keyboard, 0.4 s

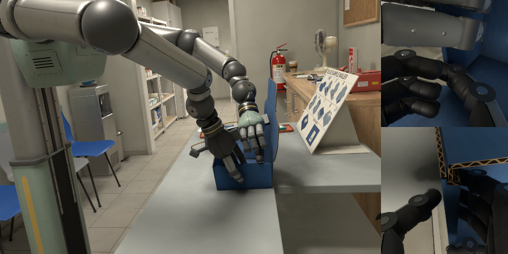R 102 350 856, 39 92 4, 12 -10 99, 10, tips 0 -13 143, 23 14 145, 0 15 146, -23 15 146. L 162 307 859, 2 73 -69, 30 65 70, 0, tips 0 -5 142, 23 -11 108, 0 -11 108, -23 -11 109. Base. Camera 393, -2 22 97, 99 10 0

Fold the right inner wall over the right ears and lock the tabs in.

R> a13 r19 w5 i13 q6 l2 z14 thumb 0 -7 2 index 0 8 2 middle 0 7 0 ring 0 8 1 L> r2 z23
